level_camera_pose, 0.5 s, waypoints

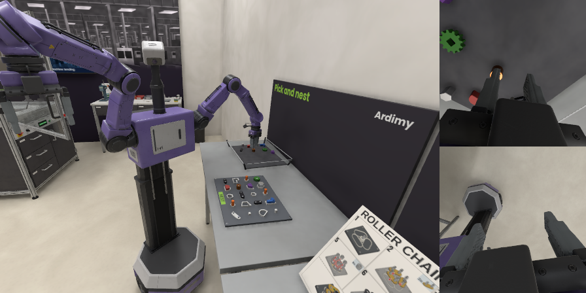R -434 146 479, 0 100 0, -71 0 -70, 94. L 264 562 1366, -1 100 -2, -74 -1 -67, 38. Base. Camera 1515, 1 39 92, 100 -1 0
R391537370500600500429500430094 L566640591499600498426499433038 B500500500

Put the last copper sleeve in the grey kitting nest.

L568642599500600500426500432038
